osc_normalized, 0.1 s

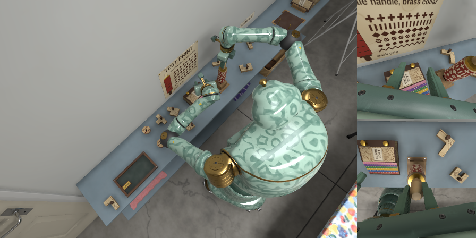R 527 -171 226, 0 0 -100, 40 -92 0, 25. L 527 -13 190, 73 -28 -62, -36 -93 0, 46. Base. Camera 29 382 1182, 36 -15 -92, -57 -82 -9

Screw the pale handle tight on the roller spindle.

[0.000, 0.000, 0.000, -0.001, 0.002, -0.322, 0.66, 0.000, 0.000, 0.000, 0.000, 0.000, 0.000, 0.16, 0.000, 0.000, 0.000]
